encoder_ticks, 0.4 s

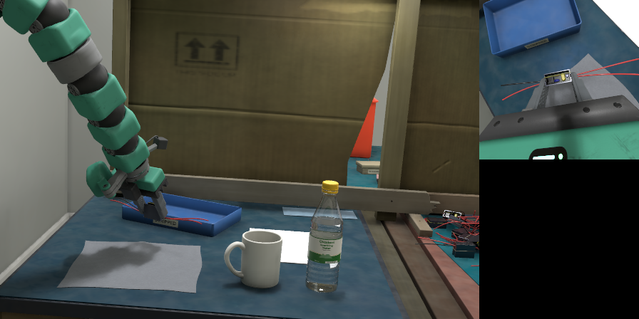R joints -2 12 18 30 18 6 77, 541 103 87, 24 51 -83, 90 -43 0, 44. Torso joints 279. Camera 782 -1292 512, -4 98 -21, 100 5 6
2022,2180,2254,2391,2249,2112,2928,44,279

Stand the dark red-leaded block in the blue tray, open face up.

1866,2177,2270,2400,2358,2048,3023,33,279
